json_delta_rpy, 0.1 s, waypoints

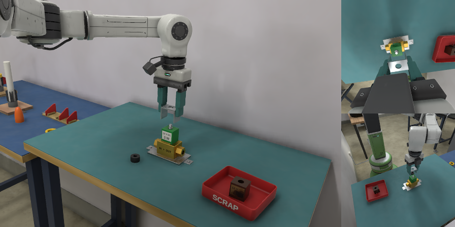R 851 51 155, 0 0 -100, 5 -100 0, 48. Camera 183 -419 460, 76 54 -36, 59 -81 5

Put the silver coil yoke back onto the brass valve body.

{"arm": {"position": {"x": 9.2, "y": 3.1, "z": -9.6}, "rotation": {"roll": 0.1, "pitch": -0.5, "yaw": -0.6}, "grip": 0.46}}
